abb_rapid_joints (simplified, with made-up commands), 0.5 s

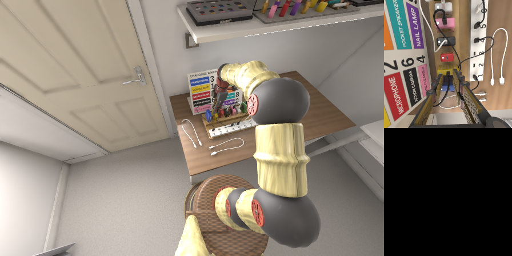R joints -3 -1 52 72 2 58 -104, 597 36 135, -1 3 -100, -96 -26 1, 27. Torso joints 120. Base. Camera 45 192 816, 51 0 -86, 1 -100 0
MoveAbsJ [-2.7,-1.0,52.0,71.6,2.2,57.8,-103.7], v10, fine, tool0;
g_MoveTo 26.7;
Set_torso [120.4];
Set_base [0.0,0.0,0.0];

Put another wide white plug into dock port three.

MoveAbsJ [0.8,0.2,50.7,70.4,2.1,59.4,-107.1], v80, fine, tool0;
